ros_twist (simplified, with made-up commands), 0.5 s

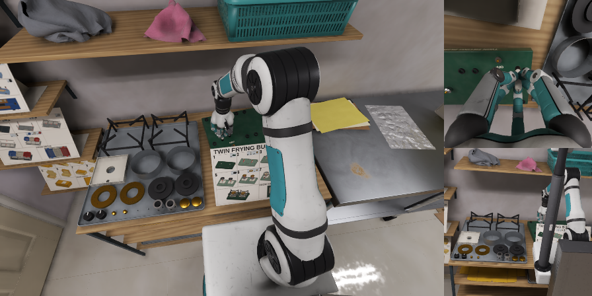R 602 93 207, 0 0 -100, 72 69 0, 5, tips 0 -11 145, 11 -3 146, 7 9 146, -6 8 146, -10 -3 146. Base. Camera 16 178 896, 59 -8 -81, -14 -99 0

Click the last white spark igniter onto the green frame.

twist: {linear: {x: 0.083, y: -0.221, z: -0.028}, angular: {x: 0.00, y: -0.01, z: -0.10}}
gripper: {position: 0.021}
thumb: {thumb_x: 0.000, thumb_y: 0.000, thumb_z: 0.000}
index: {index_x: 0.000, index_y: 0.000, index_z: 0.000}
middle: {middle_x: 0.000, middle_y: 0.000, middle_z: 0.000}
ring: {ring_x: 0.000, ring_y: 0.000, ring_z: 0.000}
little: {little_x: 0.000, little_y: 0.000, little_z: 0.000}
cmd_vel: {linear: {x: 0.000, y: 0.000}, angular: {z: 0.000}}
